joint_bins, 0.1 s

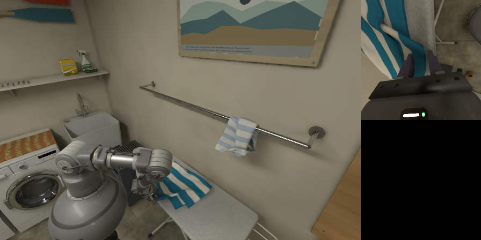R joints 95 87 21 130 -5 -57 -139, 212 -284 905, 38 -37 -85, -60 60 -53, 37. Torso joints 400. Camera -493 -482 1831, 89 5 -46, 3 -100 -3

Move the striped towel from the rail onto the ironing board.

126 119 130 135 139 133 126 103 128
